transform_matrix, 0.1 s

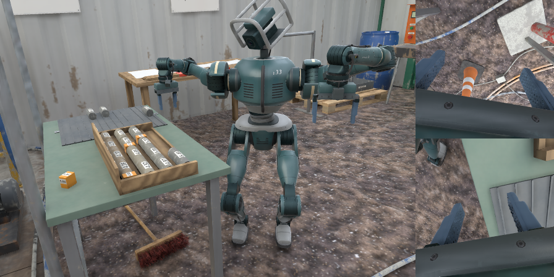R 109 -468 96, 0 -1 -100, 64 -77 0, 64. L 479 252 163, 0 0 -100, 0 100 0, 110. Base. Camera 1538 67 507, -91 -22 -37, -21 98 -5
right matrix: 0.771 0.636 -0.004 0.109 0.636 -0.771 -0.008 -0.468 -0.009 0.004 -1.000 0.096; gripper: 0.064
left matrix: -1.000 0.000 -0.001 0.479 0.000 1.000 -0.001 0.252 0.001 -0.001 -1.000 0.163; gripper: 0.110
base: 0.000 0.000 0.000

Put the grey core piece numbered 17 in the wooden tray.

right matrix: 0.771 0.636 -0.003 0.109 0.636 -0.771 -0.008 -0.468 -0.007 0.004 -1.000 0.096
left matrix: -1.000 0.000 0.000 0.478 0.000 1.000 0.000 0.251 0.000 0.000 -1.000 0.164
base: -0.010 -0.011 0.000
